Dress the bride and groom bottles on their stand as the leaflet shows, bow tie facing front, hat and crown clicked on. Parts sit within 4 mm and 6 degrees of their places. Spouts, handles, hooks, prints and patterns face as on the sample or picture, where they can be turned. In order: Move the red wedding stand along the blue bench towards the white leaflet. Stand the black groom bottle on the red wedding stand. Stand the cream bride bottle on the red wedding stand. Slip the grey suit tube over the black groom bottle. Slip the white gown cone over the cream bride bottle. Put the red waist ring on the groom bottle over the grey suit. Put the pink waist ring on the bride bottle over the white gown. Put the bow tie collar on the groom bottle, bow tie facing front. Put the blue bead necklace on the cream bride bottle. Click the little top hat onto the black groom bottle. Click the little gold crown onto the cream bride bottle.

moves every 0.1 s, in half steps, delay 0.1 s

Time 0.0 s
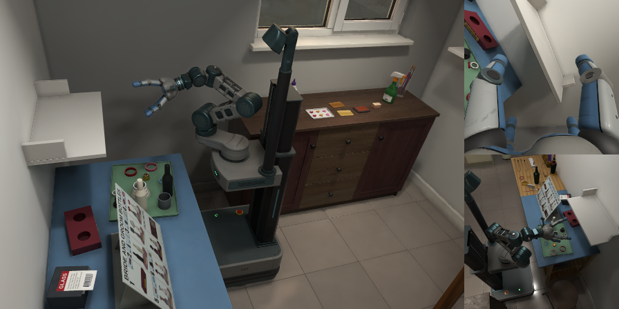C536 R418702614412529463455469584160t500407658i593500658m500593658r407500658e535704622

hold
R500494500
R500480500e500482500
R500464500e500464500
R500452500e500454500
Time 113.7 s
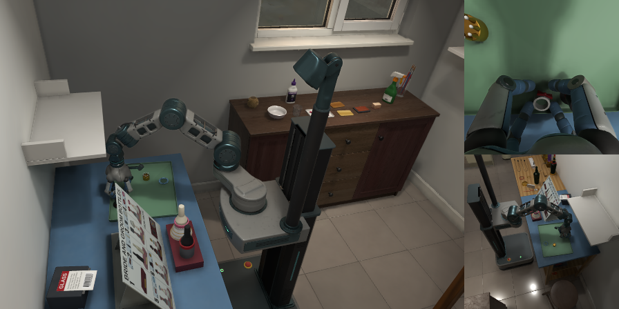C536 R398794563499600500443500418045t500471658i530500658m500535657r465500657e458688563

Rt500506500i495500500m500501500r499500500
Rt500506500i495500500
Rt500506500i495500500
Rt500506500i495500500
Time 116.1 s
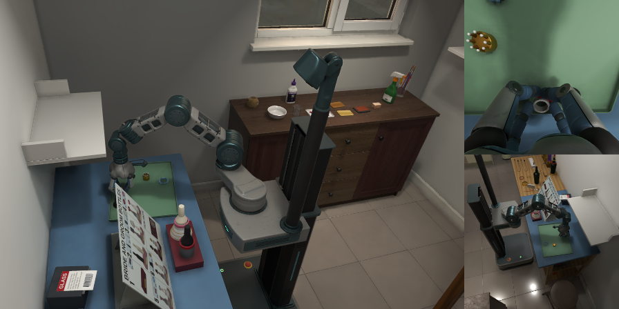C536 R404788564500600500444500417028t500486656i508500656m500534657r465500657e464683565

R580430467500490498500t500505498i492500496m500492498r510500497
R580434455500488498500t500506497i491500495m500491497r512500496
R579436445500488498500m500490497
R578440441500488498500
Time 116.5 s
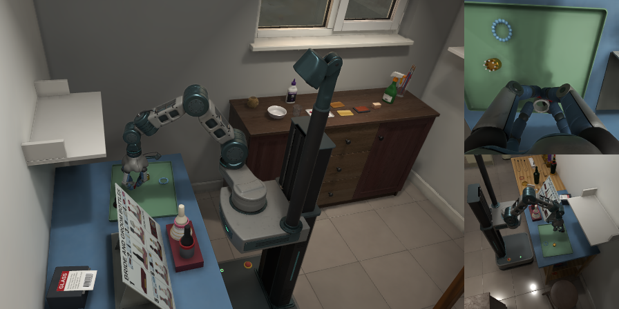C536 R420774557499600500450500413028t500486656i508500656m500534657r465500657e482670564

R574442434500486498500
R573444430498486498500
R573446428498486498500
R573448426500486496500
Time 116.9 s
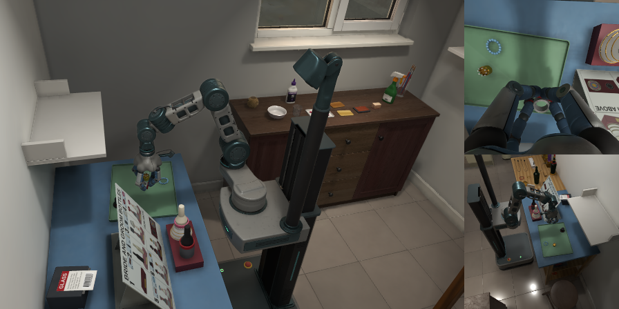C536 R436761544499600500459500409028t500487656i508500656m500533657r465500657e498662562

R572452422500486498500
R570456418498484498500
R570458418498484498500
R568462418500486498500
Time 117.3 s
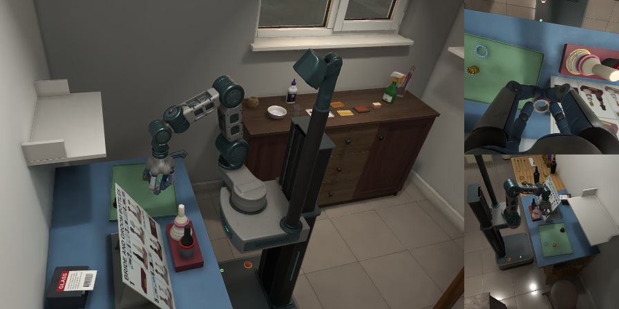C536 R451751528499600500468500405028t500487656i508500656m500533657r465500657e510658562

R567466415500486498500
R567472411500486498500
R567478411498488498500e492502483
R567484409498488498500
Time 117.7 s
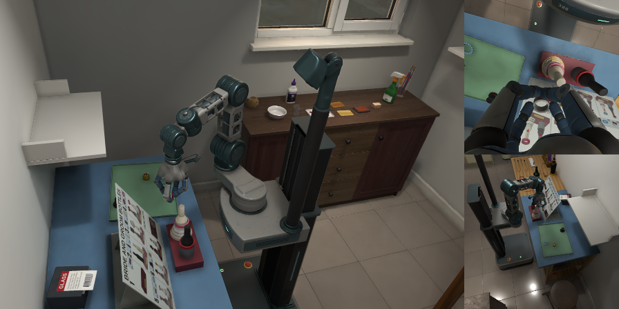C536 R466744511499600501478500402028t500487656i508500656m500533657r465500657e512658562

R569492412500488498500
R563504413500490498500i492500496m501490497r512500496
R556518422498492498500
R539526446498494498500
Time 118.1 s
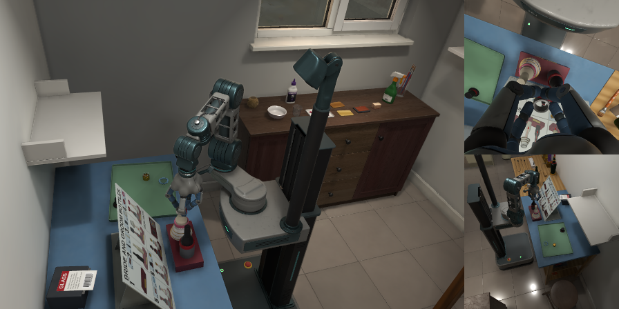C536 R480742492500600501486501401028t500487656i508500656m500533657r465500657e508658555

R520530470
R507520489498498500500
R502508498t500504499i496500498m501494498r508500497
Rm501494498
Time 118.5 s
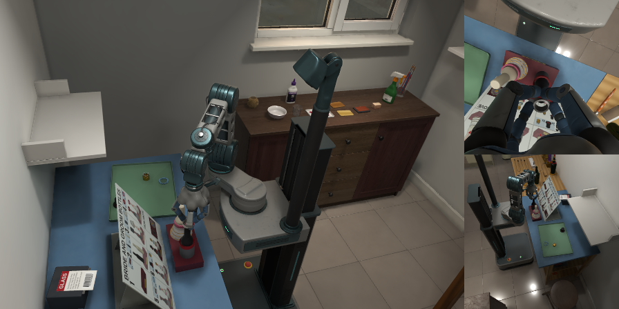C536 R485747484500600501489501401028t500487656i508500656m500533657r465500657e505659549

Rm501494498
Rt500504498i493500496m501494498r508500498
R500504500
R500508500500500502500
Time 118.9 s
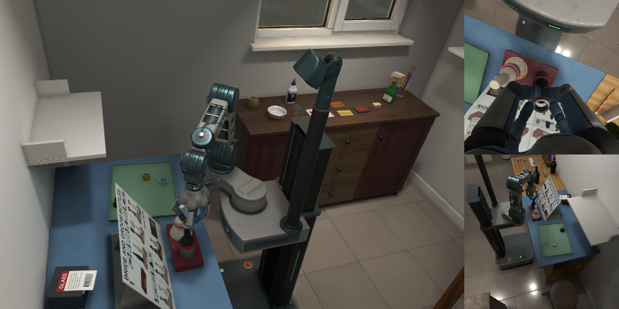C536 R485747484500600500489500401028t500486657i508500657m500534657r465500657e505658550

R500512500
R500512500
R500510500
R500510500
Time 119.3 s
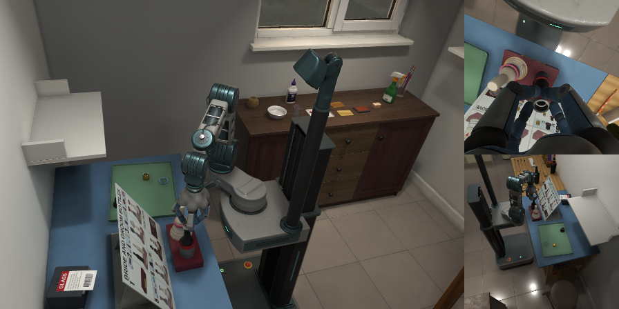C536 R485750484499600500489500401028t500486657i508500657m500534657r465500657e505659549

R500510500
R500510500
R500512500
R500512500
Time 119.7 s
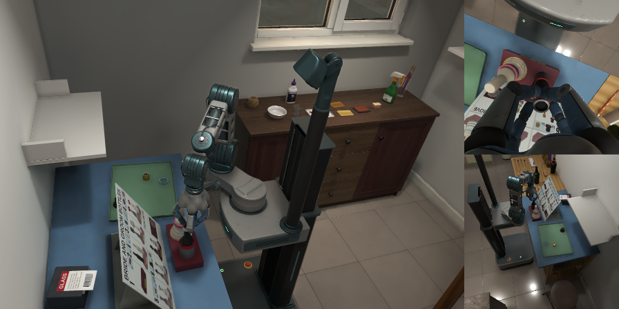C536 R485752484499600500489500401028t500486657i508500657m500534657r465500657e505659548

R500510500
R500510500
R500510500
R500510500
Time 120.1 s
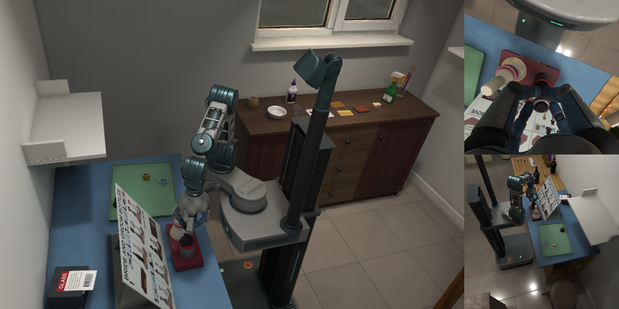C536 R485754484499600500489500401028t500486657i508500657m500534657r465500657e505659547

R500510500
R500512502
R500512500
R500510500
